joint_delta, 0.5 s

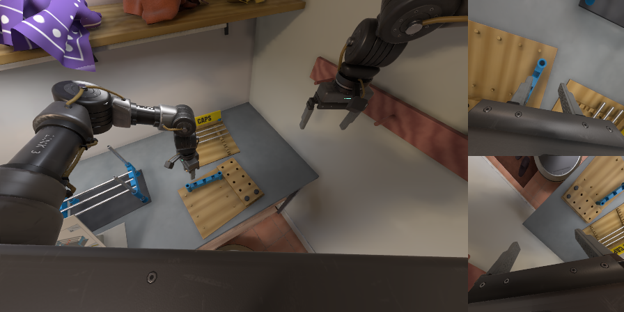R joints 130 34 -119 115 -71 26 167, 495 -255 440, 0 0 -100, 0 100 0, 110. L joints 85 21 -115 93 -73 -3 113, 492 216 135, -12 14 -98, 77 64 0, 52. Torso joints 888. Base. Head 1 54. Camera 144 2 774, 57 1 -82, 2 -100 0

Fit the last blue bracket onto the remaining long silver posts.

R500499500499500501500500 L504366434418517545421500 B500500500
